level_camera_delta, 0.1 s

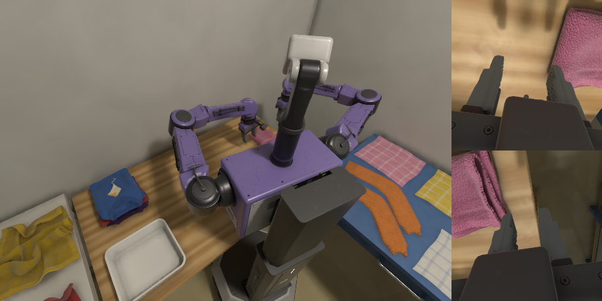R 320 762 960, -4 100 -3, 80 6 60, 28. L 134 788 830, 13 99 9, 79 -16 59, 52. Base. Camera 865, 1 73 68, 100 -1 0

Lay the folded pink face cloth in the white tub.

R500500500 L513503511501500499500 B500500500
